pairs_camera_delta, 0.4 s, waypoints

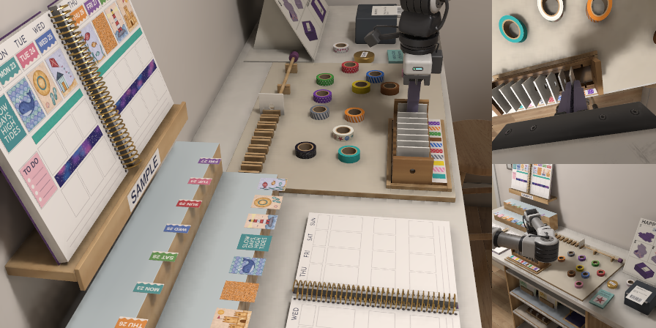R 326 -114 1187, 8 82 56, 20 -57 80, 2. Camera 647, -8 -84 -53

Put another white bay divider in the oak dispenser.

position x=+1 y=+6 z=+5 rotation rx=-2.0 ry=+0.3 rz=+0.3 grip=+10
